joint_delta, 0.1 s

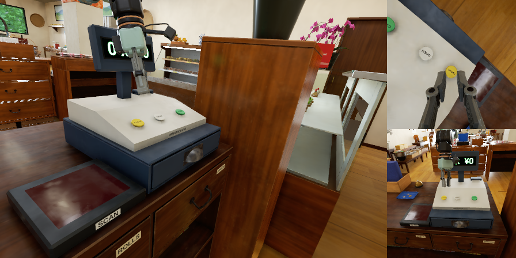R joints -11 24 61 2 -66 131, 538 109 1021, 30 9 -95, 83 -52 21, 19. Torso joints 574. Base. Camera 1005 -109 1107, -71 61 -34, 62 78 11

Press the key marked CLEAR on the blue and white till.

R504546368487586590481 B500500500
